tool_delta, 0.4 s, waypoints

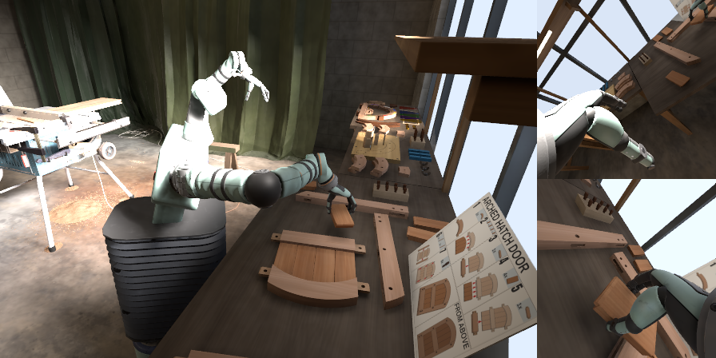R 253 553 915, 0 100 0, 100 0 4, 53, tips 12 6 105, 18 72 105, 4 73 105. L -54 294 1524, 0 100 0, -99 0 13, 81, tips 13 10 103, 18 -89 104, 3 -90 105. Base. Camera 641, 1 43 90, 100 -1 0

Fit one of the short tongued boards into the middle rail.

R525475525500500528485t502531494i500480497m500488498 L499500500 B500500500
